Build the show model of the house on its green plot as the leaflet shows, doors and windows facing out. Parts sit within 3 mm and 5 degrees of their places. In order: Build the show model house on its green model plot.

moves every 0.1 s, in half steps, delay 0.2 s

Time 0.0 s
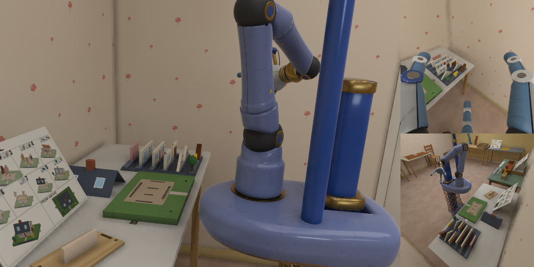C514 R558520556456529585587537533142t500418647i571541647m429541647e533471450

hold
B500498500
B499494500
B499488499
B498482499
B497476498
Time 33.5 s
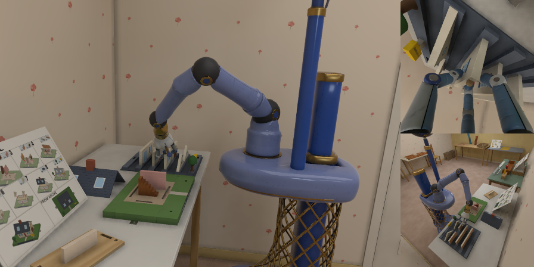C514 R467611612508578563401500513006t500484646i507506643m496506644e508510530

R500472492500504500500
R495466470500514500500m517483484
R493466447500526500500
R491468430500534498500
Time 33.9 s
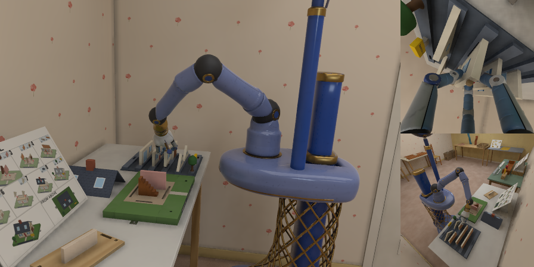C514 R467606609511578562402499518006t500483646i507506643m496506644e510508528

R491468423500538498500e503510486
R490470419499538498500
R490470419499538498500m516482485
R489470421499540498500
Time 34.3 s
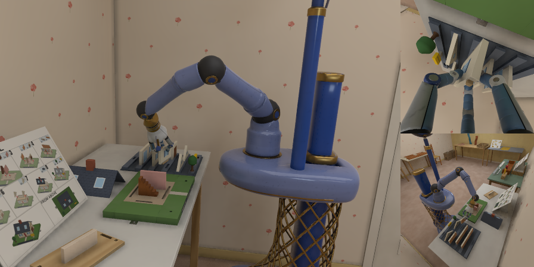C514 R465599593527578557410500543005t500483646i507506643m496505644e512510525

R489470421499540498500
R489470421499540498500
R491472421499540498500
R491472421498538500500e483514510
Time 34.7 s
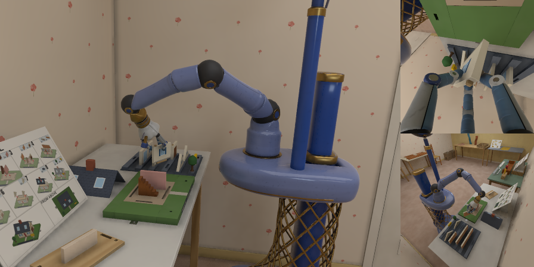C514 R463592575542578547425500567005t500483646i506506643m496505645e510514524

R491472421498538500500e482514512
R491474421499540498500t501522488m515481485e481518516
R491476421499540498500e477520517
R491478421499540498500t500521489m521485483e477522517
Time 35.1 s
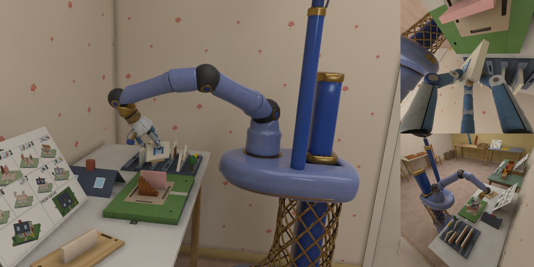C514 R462586557553578533447500585005t500483646i506506643m496505645e507517526

R491482421499540498500e479522519
R491490421498540500500e479518519
R491494421498540500500e479504532
R493502422496540499500e478500538
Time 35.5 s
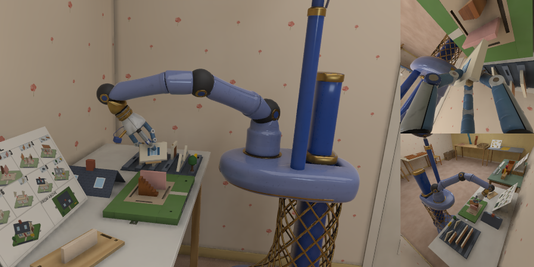C514 R460583539561578517473500596005t500483646i507505643m496505645e503521529

R493510424496540499500e481510526
R491532423498540500500e487532503
R492554428498536500500e493546486
R495574447498528500500e494548482
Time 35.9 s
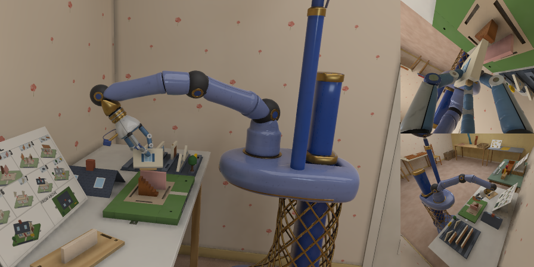C514 R458586522563578498501501600005t500483646i507505643m496505645e499525533

R496578468498518501500
R498568485
R499550496
R500526500
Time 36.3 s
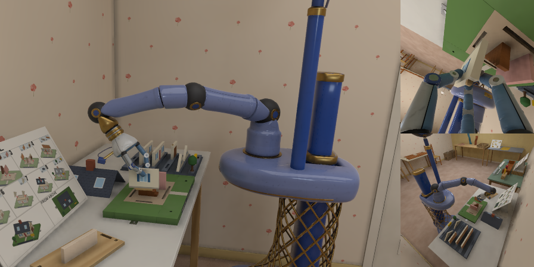C514 R458601514562578489515502599005t500483646i507505643m496505645e498534530

hold
R500502500500502500500
hold
hold
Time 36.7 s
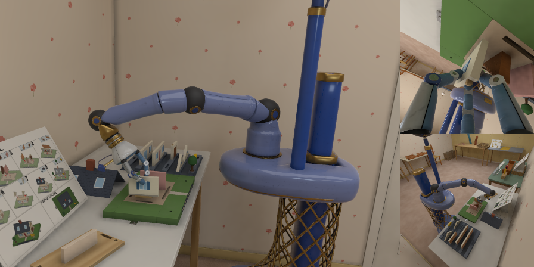C514 R458605513562578489515502599005t500483646i507505643m496505645e497536530

R500498500
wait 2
R501506502501500502500
R503512505505502503500
R503510503
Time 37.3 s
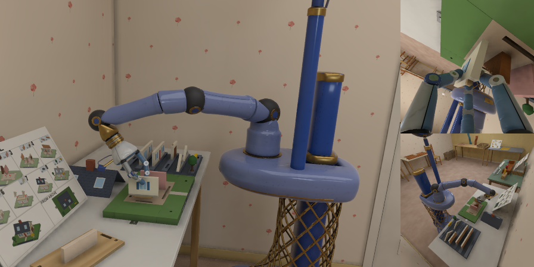C514 R458605514561578489516502599005t500483646i507505643m496505645e498536530

R500508500
R500508500
R500508500
R500508500
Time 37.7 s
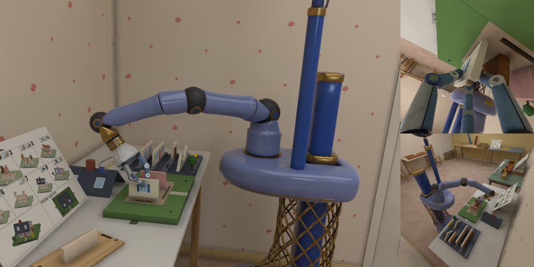C514 R458608514561579490517500599005t500483646i507505643m496505645e498536529

R500510500
R500510500
R500510500
R500506500
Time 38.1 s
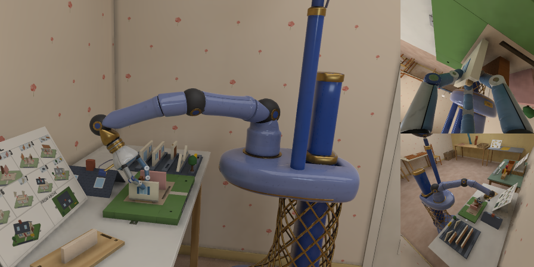C514 R458610514561579490517500599005t500483646i507505643m496505645e498538529

R500504500
hold
hold
R500500500t500516492i487491491m516488488
R500498500t500506497i495497497m506496496
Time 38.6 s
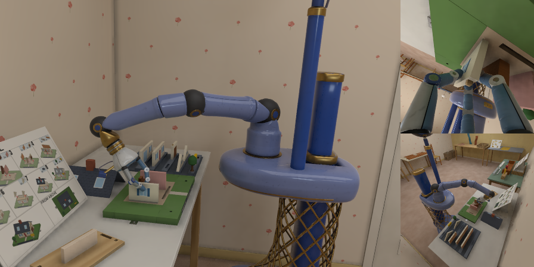C514 R458611514561579490517500599006t500483646i507506643m496506645e498538529

Rt500499500i501500500m499500500
Rt500499500i501501500m499500500
Rt500499500i501501500m499501500
Rt500498500i502501500m498501500
Rt500495500i505503501m493503500
Rt500492500i509504502m487505501
Rt500500499i505501502m492502501
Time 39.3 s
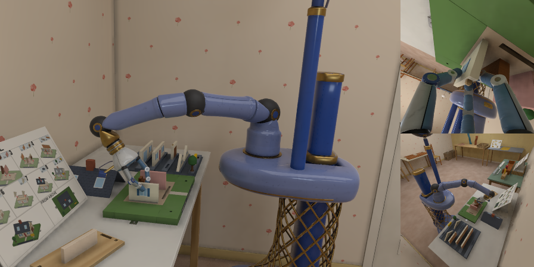C514 R458611514561579490517500599014t500479647i510508644m493508645e498538529

R500488500t500497500i508503502m490503501
R502470500t500495500i510505501m490504500
R501448504t500495500m491504500
R502428509501496502500t500497500
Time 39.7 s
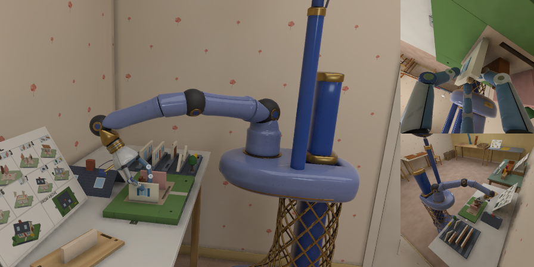C514 R458608514561579490517500599031t500474647i519511646m481511646e498536529

R504432534505486503500
R509448562509474506500e520450495
R510466581511468507500
R511480587513466507500
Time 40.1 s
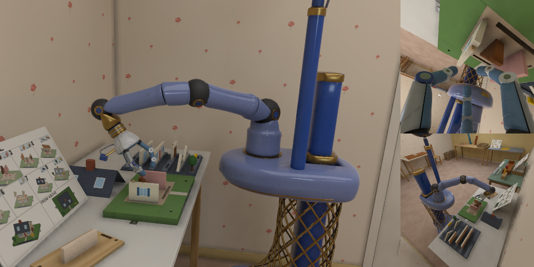C514 R459593524558582500504497600042t500471647i525515646m475514646e502526528

R510488589513464505500
R512494592514462503500
R511498594512462503500e521472489
R511500596510460502500e520470493
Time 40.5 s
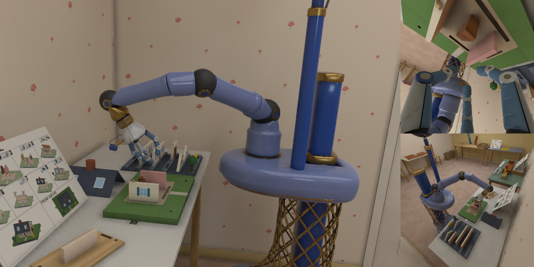C514 R461591541553583519482489598042t500471647i525515646m475514646e507519524

R511502600510460501500e518476492
R511502602511462499500e516480494
R511504602509462498500e513482497
R510506604507462498500e510482502
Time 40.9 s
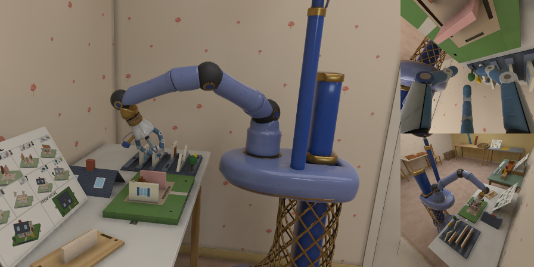C514 R463591563545581538456484588042t500471647i525515646m475514646e510513524

R512508606505462495500e506482508
R512508606506462493500e503484511
R512508606506462493500e500484515
R512508606503464495500
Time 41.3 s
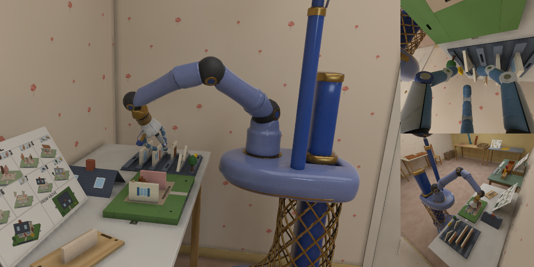C514 R465593586536578551433483572042t500471647i525515646m475514646e511509526

R512508606501464494500
R511510608500464492500
R512508606500466492500
R512508606498466491500e485480550
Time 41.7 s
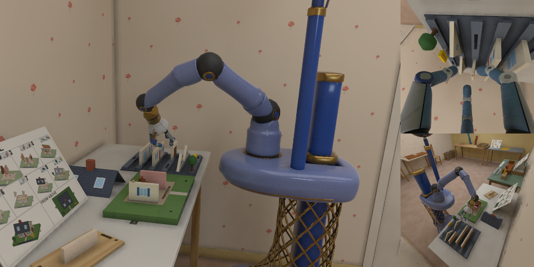C514 R468594610526576559416488552042t500471647i525515646m475514646e510506532

R512508606498466491500e485478560
R511508608496466493500e484484562
R511508602495466495500e485492558
R510508591495470495500e485494558
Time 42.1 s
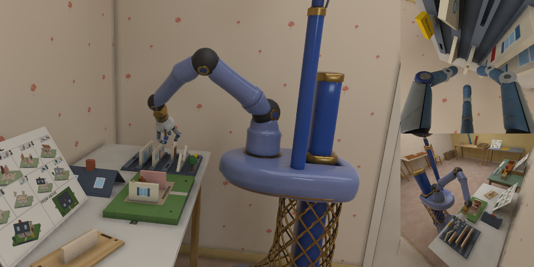C514 R470596633516576562405495530042t500471647i525515646m475514646e506502544

R507512570497478495500e486500546
R505516547499484498500e488506532
R502512523e492504516
R502504509e496500507
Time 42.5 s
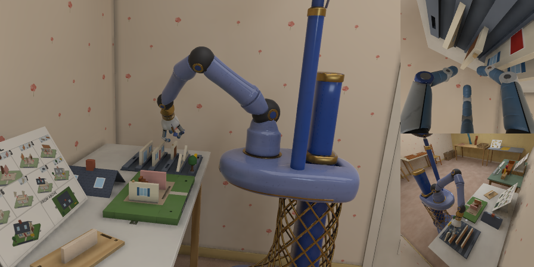C514 R472599648509578562401500514042t500471647i525515646m475514646e503502554

Re500500502
hold
hold
R500500500
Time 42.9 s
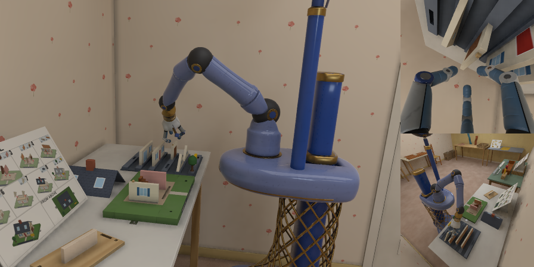C514 R472600649508578562401500513042t500471647i525515646m475514646e503502555

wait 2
R500510500t500501500
R500522500t500505500i497498500m504498500
R500530500
R502534500t500505500i497498500
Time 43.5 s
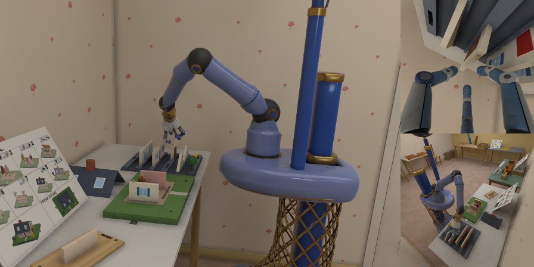C514 R472602649508578562401500513041t500472647i525515646m475514646e502504555

R500534500t500505500i497498500m504498500
R500534500t500505500i497498500m504498500
R500526500t500505500i497498500
R502518500t500505500i496498500m504498500
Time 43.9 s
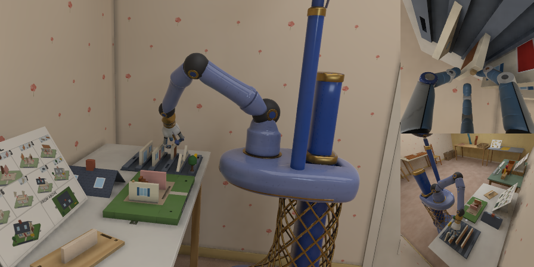C514 R472610649508578562401500513030t500479647i521512646m480512646e498509555

Rt500505500i496498500m504498500
R500502500t500505500i496498500m504498500
Rt500500499i496498500m504497500
Rt500499500i496498500m504497500
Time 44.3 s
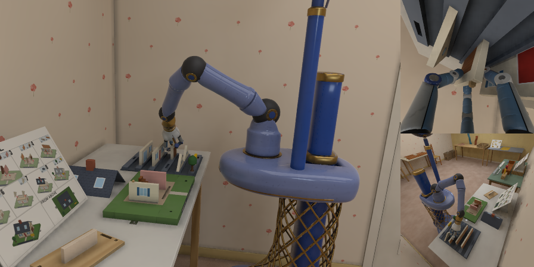C514 R472612649508578562401500513021t500484647i517510646m484510647e497510556

Ri496497500m504496500
Ri496497500m505496500
Ri496497500m505496500
Ri498498500m505496499
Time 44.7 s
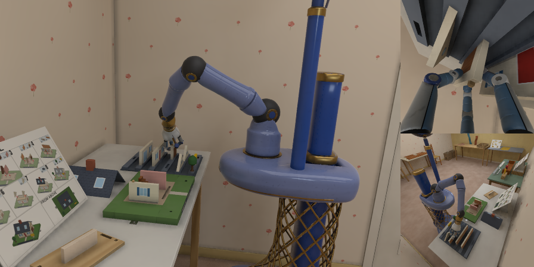C514 R472612649508578562401500513016t500482647i513508647m487508647e497510556

Rt500503499i499499499m502498498
Rt500511495i490494494m511493493
R500498500t500519490i481488486m519488486
R500494500t500524487i476485482m524484481
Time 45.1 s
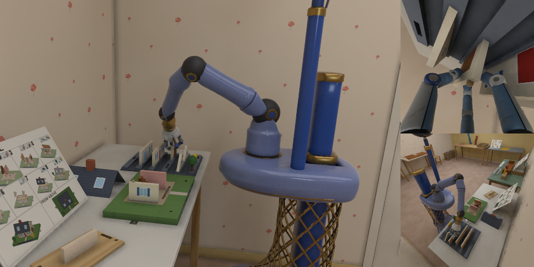C514 R472612649508578562401500513011t500482647i510507646m491506646e497510556

R500490500i481486485m519484484
R500482498i483486486
R500474492500496500500t500522488m518484485
R499476471500486500500m517484485
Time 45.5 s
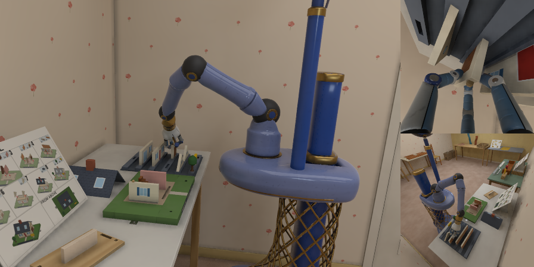C514 R472610649508578562401500513006t500484646i506506644m495506645e498509555

R497484448500476500500
R497490431500468500500
R499492425500464498500i484485487m517483485
R499492425500462498500
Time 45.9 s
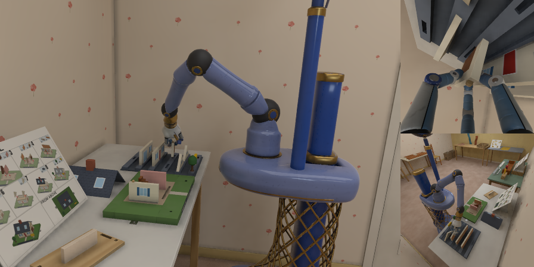C514 R471606639497578563400500496006t500484646i506505644m495506645e504502548

R497494425500462500500
R497496425500464500500t500522487i485485487m516482485
R497496423499464498500
R495496424499464498500
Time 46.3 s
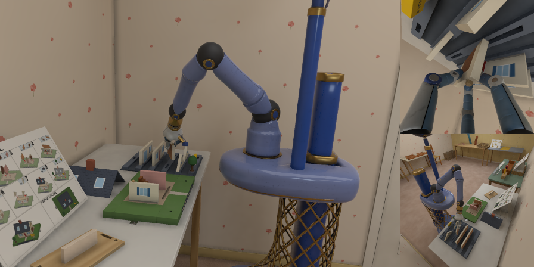C514 R470605622480578560405500468005t500483646i506505644m495505645e514497538

R495496424500464500500
R497496425500462500500t500523487m515482486
R497496425500462500500
R496496427500462500500i486484488m514482486
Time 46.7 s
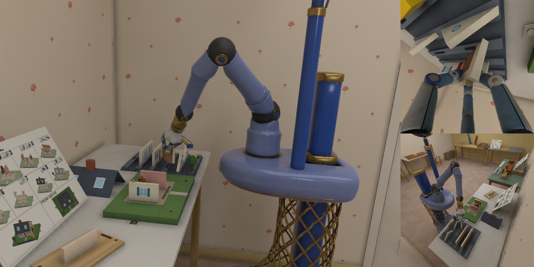C514 R468604605465578552418501443005t500483646i506505644m495505645e523493531

R495496424500462500500
R495496424500464500500
R497496425500464500500
R497496425498462500500
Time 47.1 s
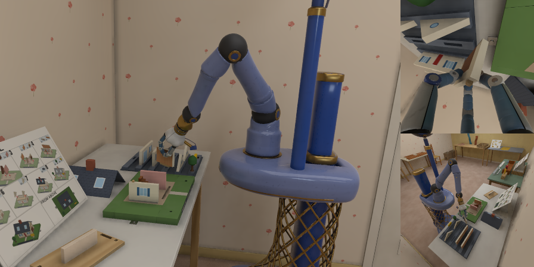C514 R467603588452578541437502422005t500483646i506505644m495505645e531490525

R496498427498462500500t500524486i487484488m513481487
R494498428500462500500
R494496426500462500500
R495496431500466500500
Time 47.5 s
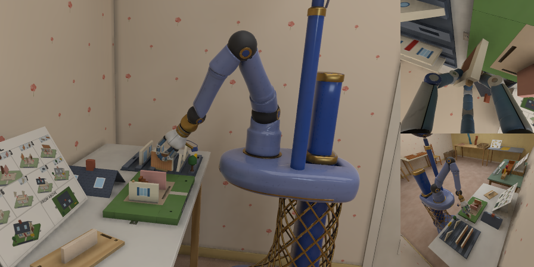C514 R466603572443578526461502408005t500483646i506505644m495505645e538488523

R496500441500470500500i488484489m512481487
R496508458500478500500
R500514477498488500500
R501510490
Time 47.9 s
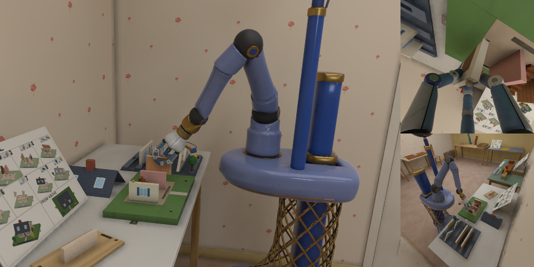C514 R465603558439578513482503402005t500483646i506505644m495505645e541488522

Ri489484490m511481488
hold
hold
hold
Rt500525485i490484490m510481488
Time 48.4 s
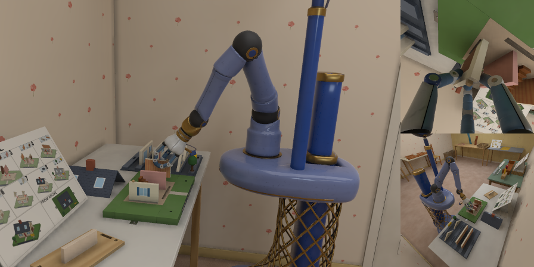C514 R465604557439578511484502401005t500483647i506505644m494505645e540488521

R500500502
R500506502498498500500
R498512500
R500510500499498498500i491483490e485502509
R500508500e489500510
R500506502e492504500
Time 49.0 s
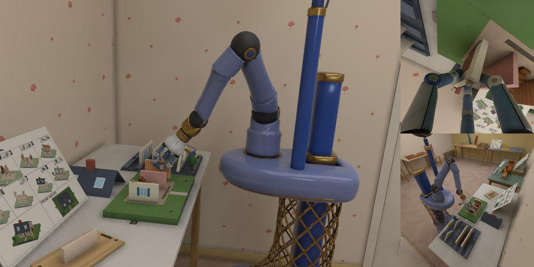C514 R464606557439578510485501401005t500483646i506505644m494505645e538489522

R500508500e493508494
R500510500e493508494
R500510500i492483490m509481489
R500508500
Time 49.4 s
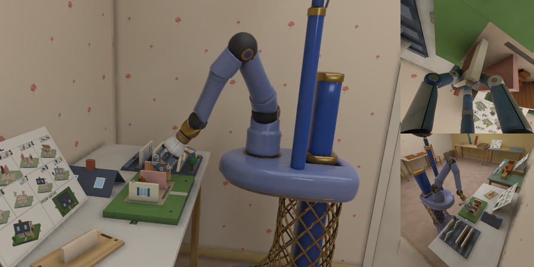C514 R464608557439579509486501401005t500483647i506504644m494504645e536491521

R500508500
R500508500
hold
hold
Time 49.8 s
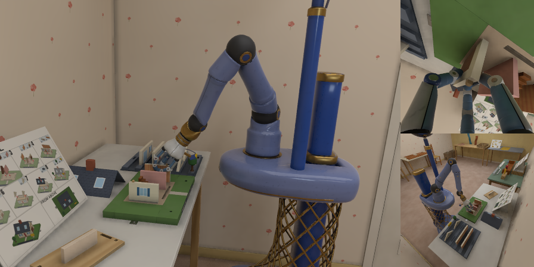C514 R464610557439579509486501401005t500483647i506504644m494504645e535493520

hold
Rt500514493i495493496m506493495
Rt500500499i499500500m501500500
R500498500t500499500i501500500m499500500
Rt500498500i502500500m498500500
Rt500499500i502501500m498500500
Rt500498500i502501500m498501500
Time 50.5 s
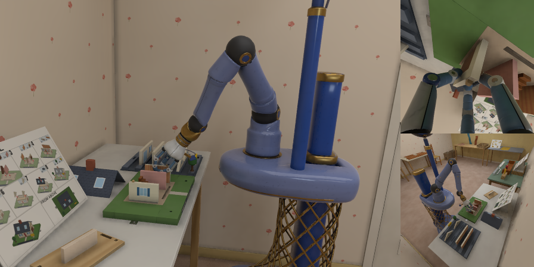C514 R464610557439579509486501401010t500480647i507506645m493506645e535492520

Rt500493499i512506500m488506500
Rt500493499i512506501m487506500
Rt500496500m489505501
R500490500
